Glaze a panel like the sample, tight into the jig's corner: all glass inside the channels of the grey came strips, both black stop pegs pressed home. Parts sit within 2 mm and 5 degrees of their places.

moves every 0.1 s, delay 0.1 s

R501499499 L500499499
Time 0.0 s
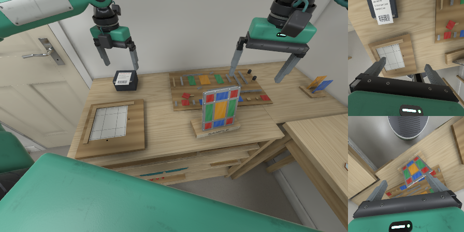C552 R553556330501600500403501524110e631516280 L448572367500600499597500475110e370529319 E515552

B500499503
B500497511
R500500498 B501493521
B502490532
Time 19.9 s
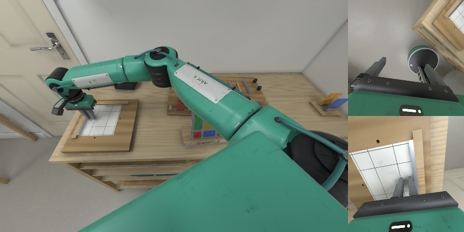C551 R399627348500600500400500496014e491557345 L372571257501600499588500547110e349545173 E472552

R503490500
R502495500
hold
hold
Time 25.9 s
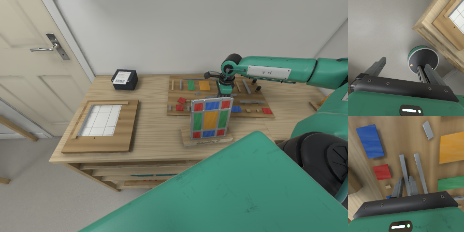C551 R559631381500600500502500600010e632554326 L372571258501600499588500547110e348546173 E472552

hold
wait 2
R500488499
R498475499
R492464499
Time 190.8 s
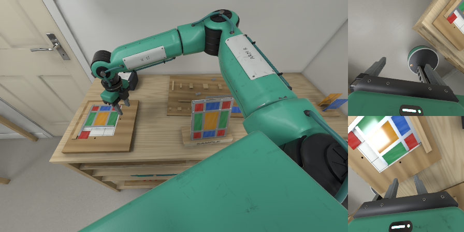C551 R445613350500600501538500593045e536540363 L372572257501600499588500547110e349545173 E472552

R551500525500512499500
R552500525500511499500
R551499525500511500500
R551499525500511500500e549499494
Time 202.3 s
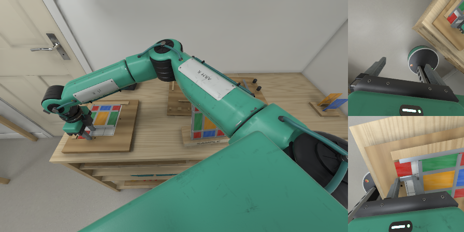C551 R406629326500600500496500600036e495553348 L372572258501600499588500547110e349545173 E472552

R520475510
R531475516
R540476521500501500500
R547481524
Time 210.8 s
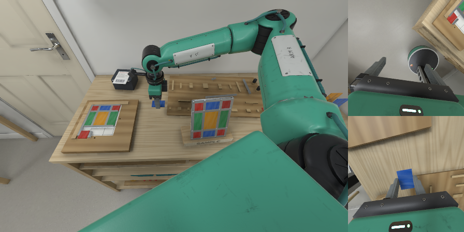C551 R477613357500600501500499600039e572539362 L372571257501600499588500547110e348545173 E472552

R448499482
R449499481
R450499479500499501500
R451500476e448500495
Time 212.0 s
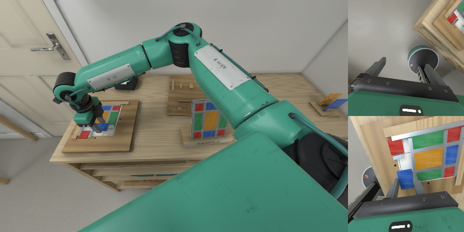C551 R419622329500600500497500600039e508545355 L372572257501600499588500547110e349545173 E472552

R490510493
hold
R500500499500499500500
hold
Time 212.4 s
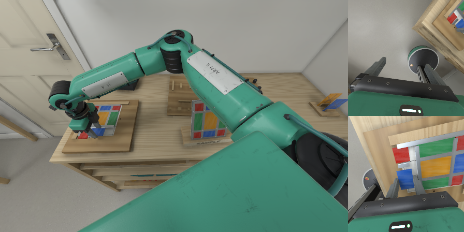C551 R414625327500600500497500600039e502549352 L372572258501600499588500547110e349545173 E472552

hold
hold
hold
R502499499
hold
R502499500
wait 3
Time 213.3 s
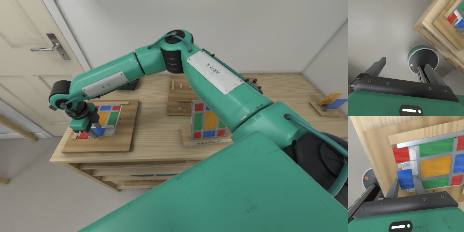C551 R415625327500600500496500600039e502549352 L372572258501600499588500547110e349545173 E472552

R502505499
R502510499
R501511499
R500508500
R498504500
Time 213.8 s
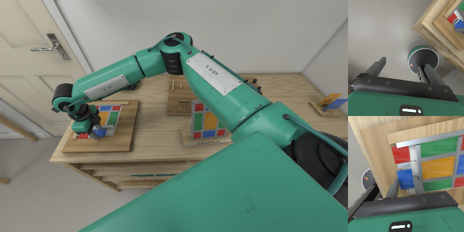C551 R415629327500600500496500600039e502551352 L372572258501600499588500547110e349545173 E472552

R496501500
R495499499
R495499499
R496499499
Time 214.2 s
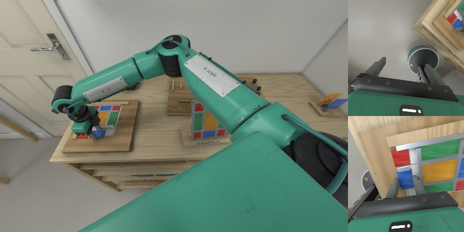C551 R413630327500600500497500600039e500552351 L372572257501600499588500547110e349545173 E472552

R496499500
hold
hold
hold
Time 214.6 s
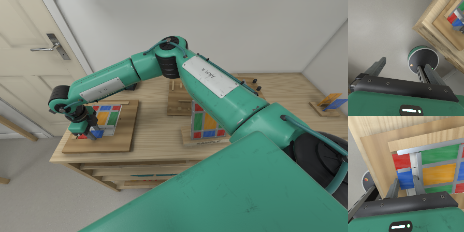C551 R411630327500600500497500600039e499552350 L372572258501600499588500547110e349545173 E472552

R502499499500500500510
R501499499500500500506
hold
R501499500
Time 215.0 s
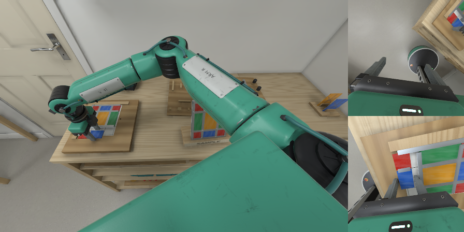C551 R411630327500600500497500600045e499552350 L372572258501600499588500547110e349545173 E472552

hold
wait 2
R502489500
R503479500500501501500
R509474504501503502500
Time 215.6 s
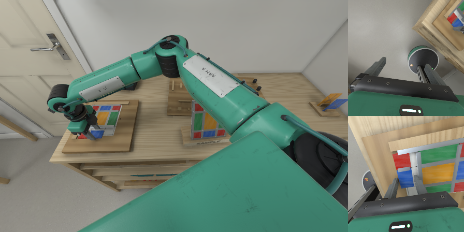C551 R411628327500600500497500600045e499552350 L372572257501600499588500547110e349545173 E472552

R516475510502505502500
R527475518502507503500
R535476523502508504500
R542481527502509504500
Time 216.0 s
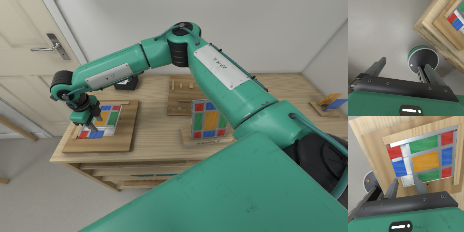C551 R419618332496600503505497600045e507545354 L372572258501600499588500547110e349545173 E472552

R545487528502509503500
R547493530502508503500e551491514
R547497530502508503500e550494511
R547499530502509503500e552497509
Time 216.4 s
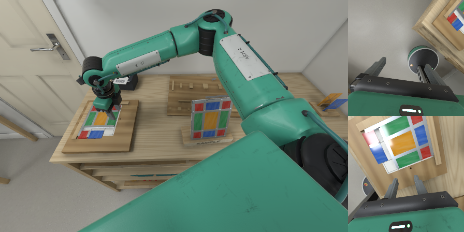C551 R439613346491599507519495598045e534539363 L372572257501600499588500547110e349545173 E472552

R547499530502509503500e551499506
R547499530502508504500
R547499530502508504500
R548499530502509503500
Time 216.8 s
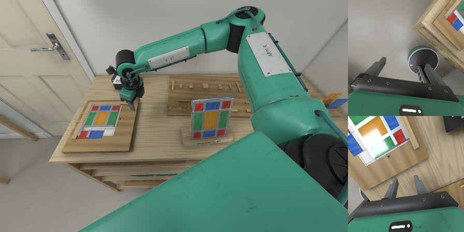C551 R456613357487599511530493595045e551538364 L372572257501600499588500547110e348545173 E472552

R547499530502509503500
R547499530502509503500e549502492
R547499530502509503500e550501489
R547499530503508503500
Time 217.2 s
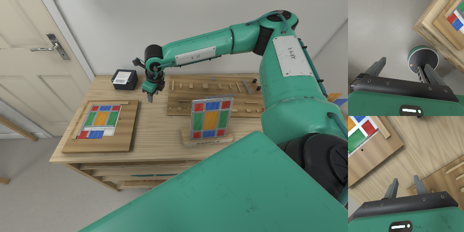C551 R475613370484597515542493590045e573540362 L372572257501600499588500547110e348546173 E472552

R547500530503508503500
R547499530502509504500
R548499530502509504500e543507481
R548499530503509503500e537505481
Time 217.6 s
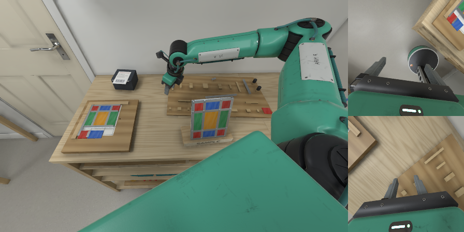C551 R494612383481596521553493584045e594543356 L372571257501600499588500547110e348545173 E472552

R547499530503508503500e535505480
R547499530502509503500
R547499530502509504500
R547499530502509503500
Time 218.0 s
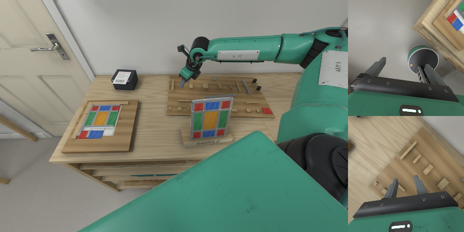C551 R514612396479594526564493576045e609545347 L372571257501600499588500547110e348545173 E472552

R547499530503508503500
R547499530503508503500
R548499530503509504500
R547500530502509504500e516502484
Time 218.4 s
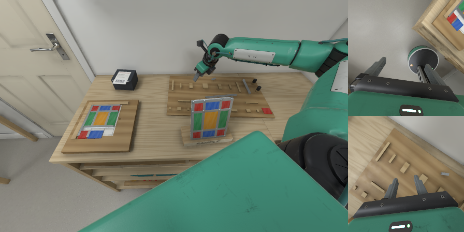C551 R533612409478592532573494568045e620549339 L372571258501600499588500547110e348545173 E472552

R547502529502509503500
R546506529503509503500
R543511527503509503500
R538513523503509503500
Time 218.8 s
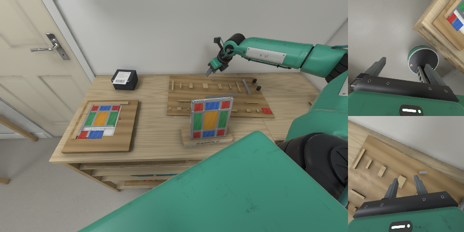C551 R552615422477590538581496558045e626551333 L372571258501600499588500547110e348545173 E472552

R529513518503508504500
R520510513503508504500
R513505508502508503500
R506501503501506502500
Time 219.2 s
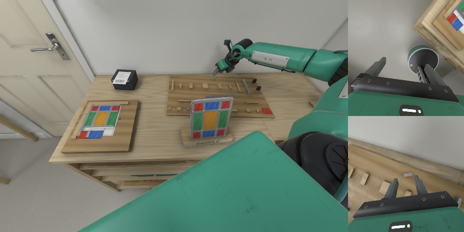C551 R563620430477587544588499548045e628553330 L372571258501600499588500547110e348545173 E472552

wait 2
R500499499
hold
R499499499
hold
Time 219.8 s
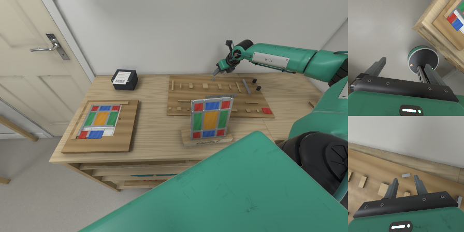C551 R564620430478587545590500544045e629554330 L372571258501600499588500547110e348545173 E472552

hold
hold
R497505504500500500495
R495511508
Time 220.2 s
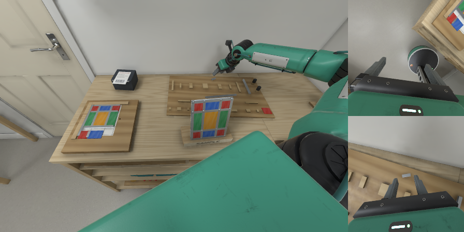C551 R564620431478587545590500544045e628554330 L372571258501600499588500547110e348545173 E472552

R493515511
R494516510
R496516507
R499515502501499500500
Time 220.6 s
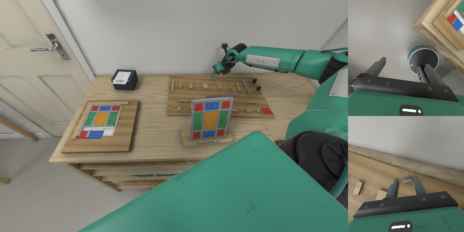C552 R561627435478587545590500544040e624554335 L372571258501600499588500547110e348545173 E472552

R501511500
R500507499
R500503499
hold
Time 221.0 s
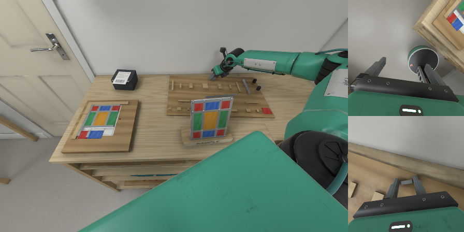C551 R561632436477586545589500545040e623555336 L372571257501600499588500547110e348545173 E472552

R500499499
hold
R500499499500500500484
hold
hold
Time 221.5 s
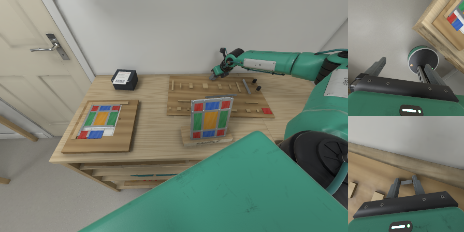C551 R561632436477586545589500545031e623555336 L372571258501600499588500547110e348545173 E472552

hold
hold
R500499499500500500490
Re498497503
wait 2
R500488499
